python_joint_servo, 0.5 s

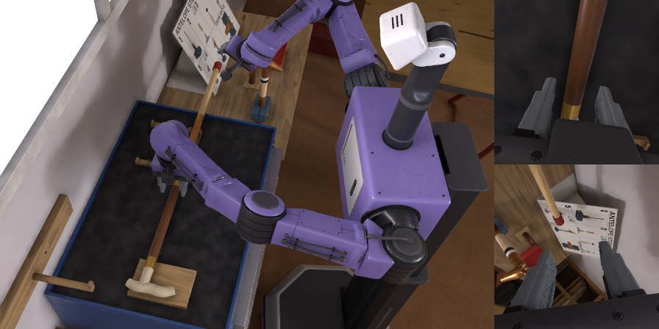R joints 143 75 53 134 8 143 -77, 432 -397 236, 35 -64 -68, 80 -18 58, 50. L joints 98 -6 69 52 80 95 -74, 571 -56 50, 1 3 -100, 98 -18 0, 47. Torso joints 834. Base. Camera 428 750 1237, -4 -60 -80, -100 -1 6
right.servo_j([2.493, 1.307, 0.921, 2.336, 0.136, 2.500, -1.347])
right.gripper.move(0.050)
left.servo_j([1.706, -0.103, 1.204, 0.904, 1.397, 1.653, -1.295])
left.gripper.move(0.047)
torso.move(0.834)
base.move(0.000, 0.000, 0.000)

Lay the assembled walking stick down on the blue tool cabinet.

right.servo_j([2.492, 1.308, 0.922, 2.335, 0.136, 2.499, -1.348])
left.servo_j([1.924, 0.180, 1.241, 1.271, 1.421, 1.754, -1.281])
